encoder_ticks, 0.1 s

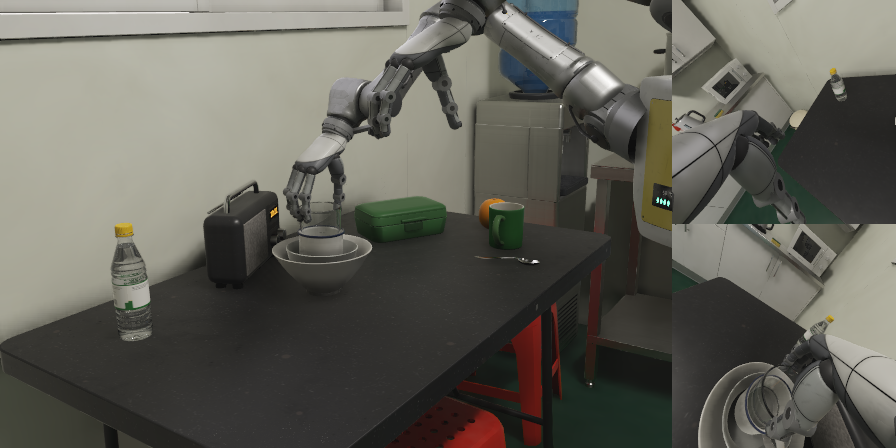R joints -39 137 20 110 118 -17 6, 600 -441 170, 0 0 -100, 94 34 0, 75, tips 11 5 134, 25 95 135, 7 97 135, -11 93 132. L joints 116 33 -71 81 -98 91 -107, 589 -91 374, 0 0 -100, -100 0 0, 104, tips 9 10 133, 25 -112 135, 6 -113 135, -11 -113 131. Torso joints 573. Camera 1086 795 509, -37 -89 -27, -92 39 -3
1602,3602,2280,3303,3395,1851,2120,75,11,5,134,25,95,135,7,97,135,-11,93,132,3366,2427,1241,2970,931,3084,826,104,9,10,133,25,-112,135,6,-113,135,-11,-113,131,573

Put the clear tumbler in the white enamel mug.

1595,3606,2276,3305,3391,1863,2124,60,10,25,133,23,83,135,7,91,135,-11,90,132,3366,2427,1241,2970,931,3084,826,104,9,10,133,25,-112,135,6,-113,135,-11,-113,131,573
